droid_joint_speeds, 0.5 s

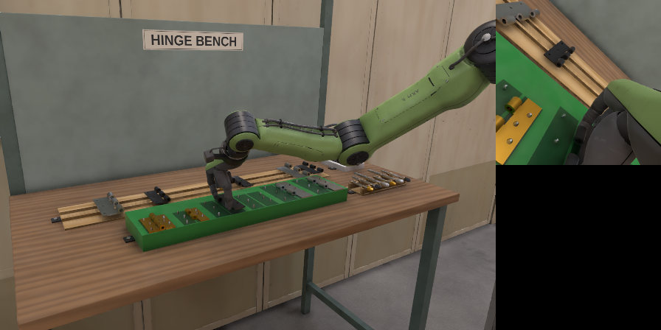R joints 25 43 76 -102 72, 461 -572 62, -12 -1 -99, -6 -100 1, 33, tips 14 14 124, 13 79 125, 6 45 63, -10 43 55. Torso joints 742. Base. Camera 934 204 431, -55 -78 -29, -82 58 2

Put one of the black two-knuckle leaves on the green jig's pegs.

[0.00, -0.01, -0.03, 0.02, -0.01, 0.82, -0.003, 0.000, -0.002, 0.000, 0.000, 0.000, 0.000, 0.000, 0.000, 0.000, 0.000, 0.000, 0.000, 0.000, 0.000, 0.000]
